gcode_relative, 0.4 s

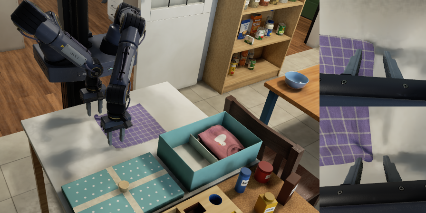R 364 -109 43, 0 1 -100, -2 -100 -1, 39. L 572 -106 42, 0 1 -100, -3 -100 -1, 40. Base. Camera 1465 -562 945, -66 48 -58, 53 84 10

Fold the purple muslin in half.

T1 G91 G1 X9.8 Y2.6 Z-21.6 A-0.1 B0.0 C1.5 S38.6
T2 G91 G1 X1.1 Y0.4 Z-20.3 A0.1 B0.1 C1.6 S40.1
